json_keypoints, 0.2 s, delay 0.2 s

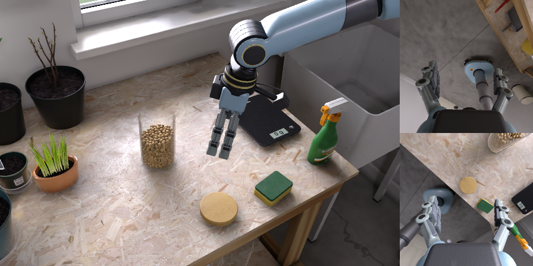R 402 -498 278, 13 2 -99, 2 -100 -2, 104. L 614 240 231, 0 0 -100, 0 -100 0, 104. Camera 337 128 865, 13 -72 -68, -97 -22 5
{"right": {"points": [386.5, -501.0, 397.1, 400.8, -436.1, 279.5, 403.7, -560.0, 276.8]}, "left": {"points": [614.1, 240.5, 351.5, 614.1, 178.5, 231.5, 614.0, 302.4, 231.4]}}

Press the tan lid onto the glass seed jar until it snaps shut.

{"right": {"points": [362.9, -519.1, 297.7, 392.3, -456.2, 181.9, 390.6, -580.1, 180.4]}, "left": {"points": [614.2, 241.2, 351.1, 614.3, 179.2, 231.1, 614.1, 303.2, 231.1]}}
